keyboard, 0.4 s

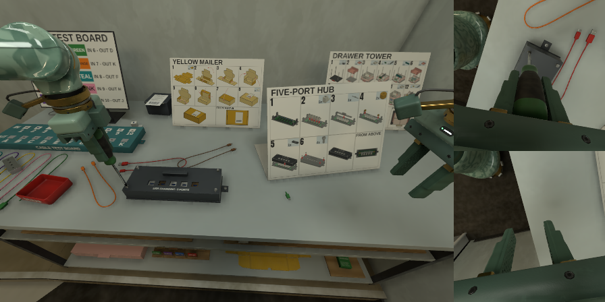R 327 246 191, 0 100 0, 6 0 100, 39. L -299 284 308, 0 100 0, -17 0 99, 29. Base. Camera 475, 0 68 74, 100 0 0

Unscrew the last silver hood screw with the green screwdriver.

L> d1 r10 e2 x10
